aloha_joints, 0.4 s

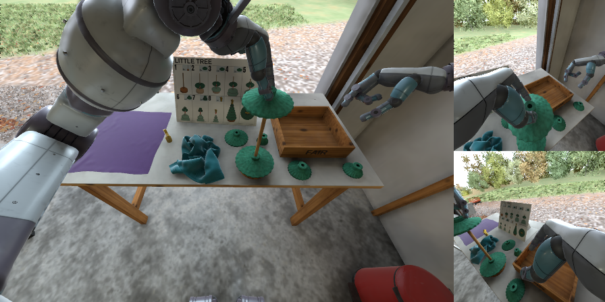R joints 95 88 -65 106 130 -55 -1, 619 -399 268, -21 61 -76, 94 33 1, 31, tips 21 23 153, 22 93 155, 9 54 93. L joints 97 28 -48 128 63 -89 78, 579 -103 358, -14 -48 -87, -96 27 0, 15, tips 22 -34 153, 23 -83 155, 9 -55 78. Torso joints 418. Base. Head 0 52. Camera 219 -1 563, 62 0 -78, 0 -100 0
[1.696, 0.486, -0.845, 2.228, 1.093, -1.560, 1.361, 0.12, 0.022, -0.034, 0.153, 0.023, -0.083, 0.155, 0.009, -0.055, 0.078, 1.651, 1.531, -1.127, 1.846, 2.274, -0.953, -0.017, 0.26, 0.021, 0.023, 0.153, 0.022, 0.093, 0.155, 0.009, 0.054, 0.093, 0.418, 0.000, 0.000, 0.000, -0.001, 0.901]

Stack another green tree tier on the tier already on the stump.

[1.677, 0.487, -0.856, 2.234, 1.069, -1.549, 1.361, 0.00, 0.023, -0.042, 0.152, 0.024, -0.074, 0.153, 0.008, -0.056, 0.079, 1.650, 1.531, -1.128, 1.846, 2.275, -0.951, -0.018, 0.26, 0.021, 0.022, 0.153, 0.022, 0.093, 0.155, 0.009, 0.054, 0.093, 0.418, 0.000, 0.000, 0.000, -0.001, 0.900]
